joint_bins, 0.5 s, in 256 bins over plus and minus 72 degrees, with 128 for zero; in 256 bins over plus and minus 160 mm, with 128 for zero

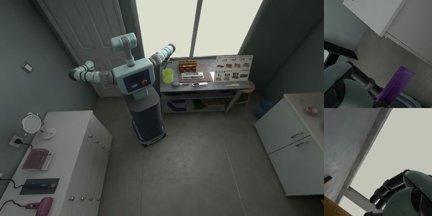R joints 61 74 -114 91 49 -108 108, 361 -633 862, -36 -90 -26, 93 -38 2, 14, tips 13 26 104, 18 53 105, 3 53 105. L joints 69 71 -80 90 143 -117 -135, 412 350 914, 7 -24 -97, 91 -38 16, 0, tips 13 -31 104, 18 -41 105, 3 -42 106. Torso joints 289. Base. Camera -939 184 1996, 52 -24 -82, -46 -89 -4

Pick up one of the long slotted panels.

125 129 126 122 120 138 126 49 128 128 128 128 128 128 128 128 128 128 128 128 128 128 128 128 0 128 128 128 128 128 128 128 128 128 128 128 128 128
